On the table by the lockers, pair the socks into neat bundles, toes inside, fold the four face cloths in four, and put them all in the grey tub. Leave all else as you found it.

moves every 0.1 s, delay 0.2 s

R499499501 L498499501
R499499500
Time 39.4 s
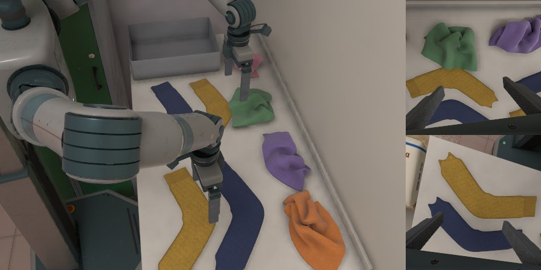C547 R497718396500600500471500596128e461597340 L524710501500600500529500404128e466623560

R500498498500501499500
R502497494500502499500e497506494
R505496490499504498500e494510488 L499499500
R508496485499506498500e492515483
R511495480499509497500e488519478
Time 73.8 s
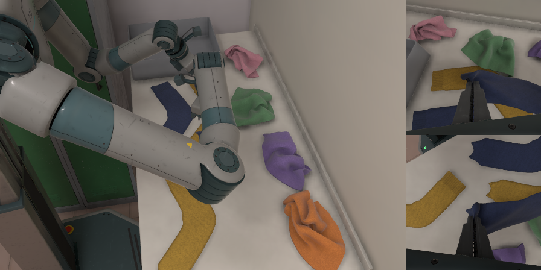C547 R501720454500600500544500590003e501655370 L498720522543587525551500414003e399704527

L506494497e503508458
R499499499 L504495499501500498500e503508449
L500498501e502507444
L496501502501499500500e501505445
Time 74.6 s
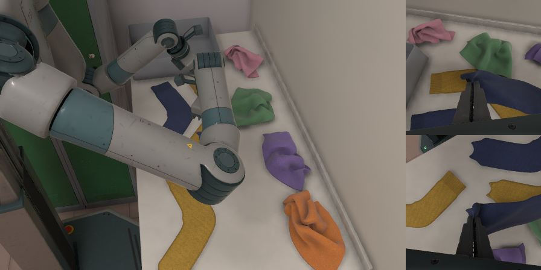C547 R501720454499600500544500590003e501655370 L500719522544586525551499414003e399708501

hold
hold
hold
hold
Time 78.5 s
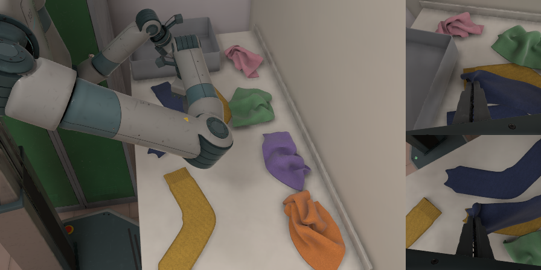C547 R485725481499600500544500590003e497662397 L484725550545585527551500414003e384710510

hold
R494501499 L494501499
R488503498 L488503499499500501500
R480506497 L480506498498500503500
R474509497 L474509498497500505500
R471513497 L472513498496500506500
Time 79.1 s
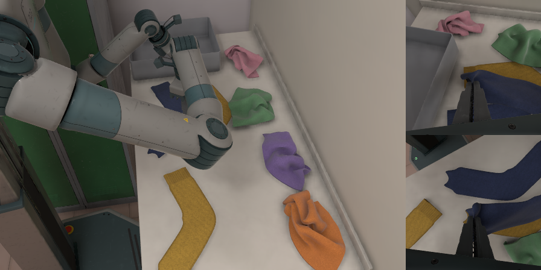C547 R484726481500600500544500590003e496663397 L483726550545585527551500414003e382710510

R472515497e491512502 L472515498496500506500
R474517498e491512502 L474517497496500507500
R476519498e490512502 L476519498496500507500
R477521498 L478521498495500508500
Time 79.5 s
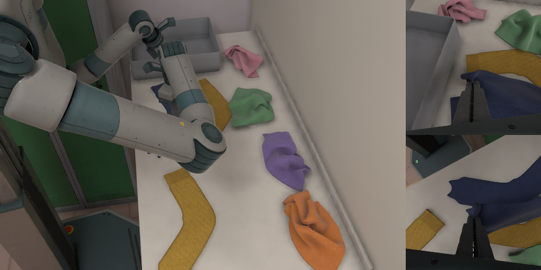C547 R475730481500600500544500590003e493667398 L474730550539589523551500414003e377711511

R479524498 L479524498495500508500
R481526498 L481526497495500508500
R483527497 L483527497495500508500
R484527497 L485527498495499508500
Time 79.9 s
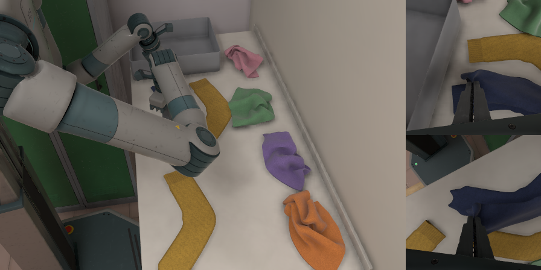C547 R468737481500600500544501590003e490671399 L467738550531593519551500414003e374711511

R486527498 L486527499495499508500
R488526498 L488525499495500508500
R490524499e492509500 L490523498495500507500
R492519499 L493518498496500506500
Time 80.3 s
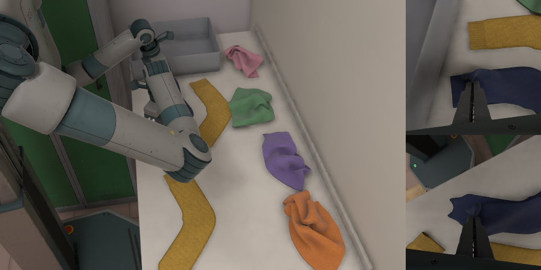C547 R462748480500600500544501590003e484678398 L461748550521597513552500415003e372710512

R495514499 L495513499497500504500
R497508499 L497507499
L498503499
hold
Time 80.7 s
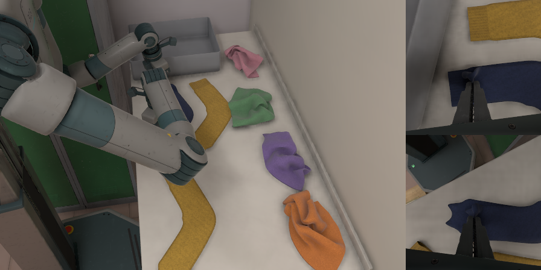C547 R461753480500600500544501590003e483679399 L460753550515598509552500414003e373711512

hold
hold
R500501499500500500510 L499501499500500500510
R499503499500500500509 L499502499500500500509
R499503498
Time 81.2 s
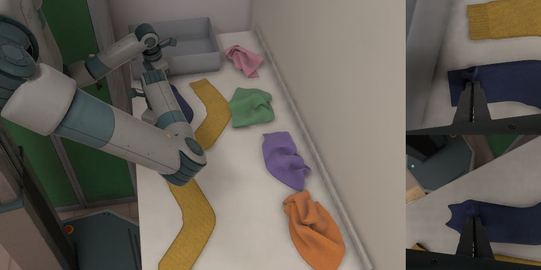C547 R460754480500600500544500590003e482680399 L459754549515598509552500414003e373711512

R499501498500500500508 L499500500500500500509
R499500497 L499499501
R498499496500500499509 L498499503500500500510
R497499495 L497499504
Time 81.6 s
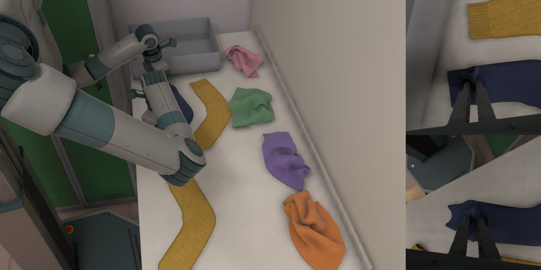C547 R460755480499600500544501590020e482680398 L459755549515599509552500414020e373711512

R497499494500500500508 L496499505500500500509
R497500493 L495499505
R496499492501500500509 L495499506501500500509
R496499491 L494499507
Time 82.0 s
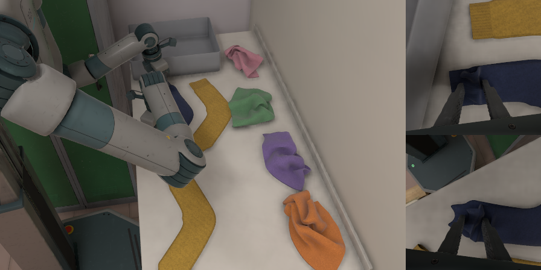C547 R460755479500600500544500590037e482680397 L459755551515599508552500414039e373710513

R496499490 L494499507
L495499505
R497499496
L499499501
